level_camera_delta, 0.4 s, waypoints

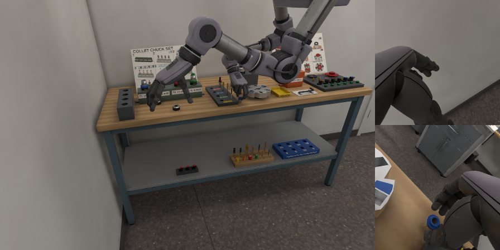R 279 496 1180, 1 100 0, 44 0 -90, 35, tips 15 22 124, 23 72 125, 5 72 126, -11 40 66, -27 38 60. L -64 272 625, 0 100 0, 99 0 17, 96, tips 15 12 123, 26 -105 124, 5 -106 125, -16 -106 122, -40 -102 103. Base. Camera 1357, -2 49 87, 100 5 0

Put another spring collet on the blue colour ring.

R500507500500500500501t500500500i500500500m500500500r500500500l500500500 L500500500 B500500500
